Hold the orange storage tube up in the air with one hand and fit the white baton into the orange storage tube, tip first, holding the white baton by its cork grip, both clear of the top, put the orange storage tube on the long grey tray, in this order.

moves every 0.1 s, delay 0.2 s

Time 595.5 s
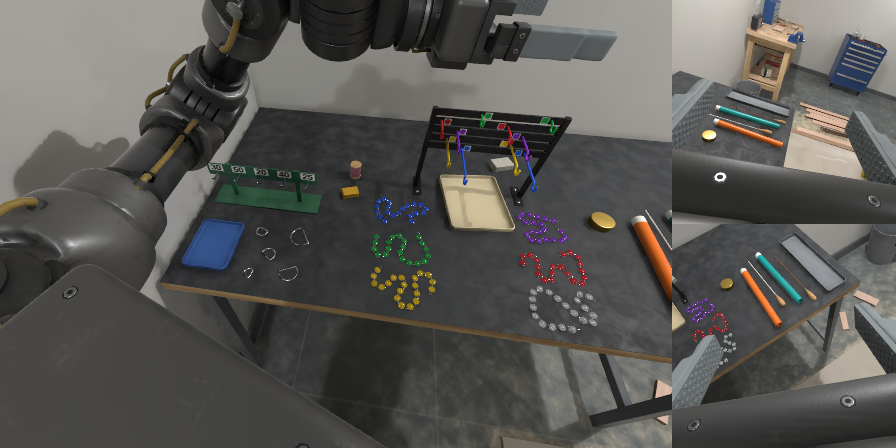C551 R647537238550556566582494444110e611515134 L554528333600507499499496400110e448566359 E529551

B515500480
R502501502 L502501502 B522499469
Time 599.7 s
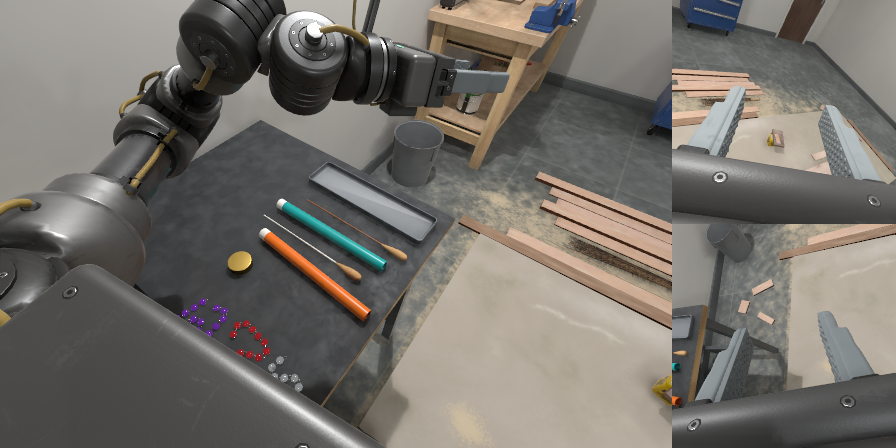C551 R643567260512565575589526463041e634536148 L542549346594519530534473410050e436568358 E529551

R469530545497485508500 L479532512488483505500e489450502
R467527543497485506500 L479532511488483505500e498447500
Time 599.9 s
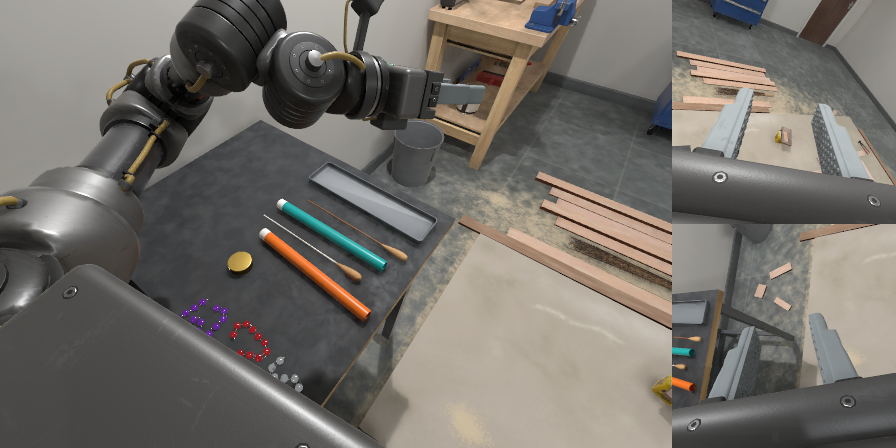C551 R639572266503566575590531469041e638539152 L539554348590523537543469415050e434564358 E529551

R471520536497487504500 L482527510490486504500e504452500
R476514528498491503500 L486520507492488503500e508457498
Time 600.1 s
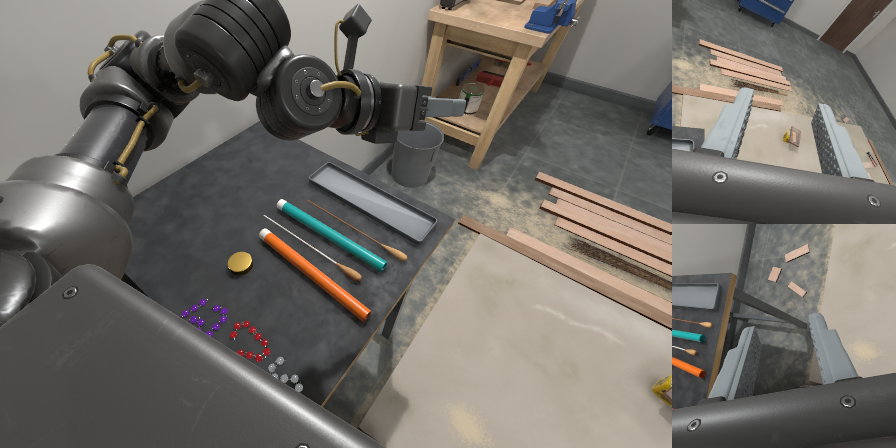C551 R631579277490568573591536479041e648552170 L534562351583530547555463425050e432550359 E529551

R480511522498492502500 L489517503493491503500e508453495
R480510519498493501500 L490515502493492503500e505438489
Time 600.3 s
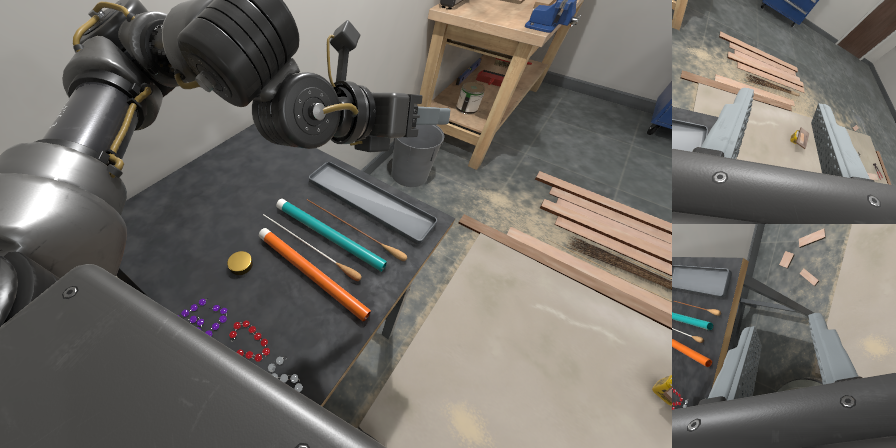C551 R627582281484569571591537484041e649556175 L532565352580533551561461431050e432546359 E529551

R480510520498492500500 L490516502493492503500e507421480
R480510520498492500500e504507532 L489517503493491503500e514418474
